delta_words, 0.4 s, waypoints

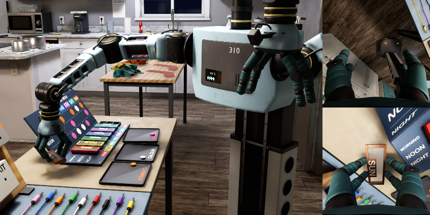R -376 507 1242, -1 100 1, 77 0 64, 36, tips 19 -26 130, 19 26 131, -19 26 130, -19 -26 130. L 222 172 738, 0 100 0, -67 0 74, 112, tips 19 66 131, 19 -66 131, -19 -66 131, -19 66 131. Base. Camera 572, 0 26 96, 100 1 0

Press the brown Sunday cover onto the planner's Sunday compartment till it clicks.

R right 60 up 10 away 93 cw 30 tipright 1 close 15t500506499i500488497m500489497r500511497 B500500500
